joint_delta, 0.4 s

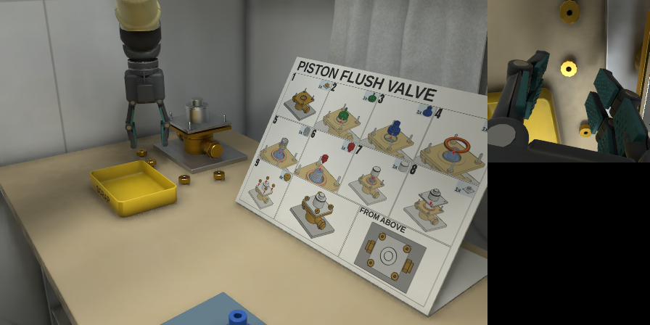R joints 116 -7 47 83 -50 -53 -2, 729 226 71, 0 1 -100, 93 -37 0, 54. Torso joints 597. Camera 332 -757 437, 51 77 -38, 83 -55 0

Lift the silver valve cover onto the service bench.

R568488483464609458737517 T498
